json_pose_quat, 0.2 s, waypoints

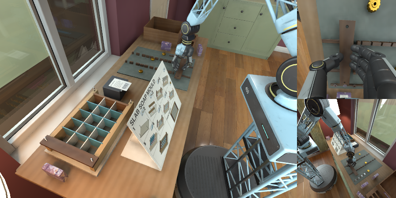R 403 -504 55, 1 -1 -100, 98 -21 1, 18, tips 0 -21 176, 30 20 178, 0 21 178, -30 21 178. Base. Camera 549 500 726, 4 -70 -72, -99 -12 6
{"arm": {"position": [0.403, -0.504, 0.055], "rotation": [0.005, 0.778, 0.628, 0.001], "gripper": 0.018, "thumb": [0.000, -0.021, 0.176], "index": [0.030, 0.020, 0.178], "middle": [0.000, 0.021, 0.178], "ring": [-0.030, 0.021, 0.178]}, "base": [0.000, 0.000, 0.000]}

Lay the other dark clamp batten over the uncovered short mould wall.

{"arm": {"position": [0.416, -0.491, 0.115], "rotation": [0.005, 0.750, 0.662, 0.001], "gripper": 0.004, "thumb": [0.000, 0.009, 0.162], "index": [0.030, 0.005, 0.173], "middle": [0.000, 0.004, 0.172], "ring": [-0.030, 0.004, 0.172]}}
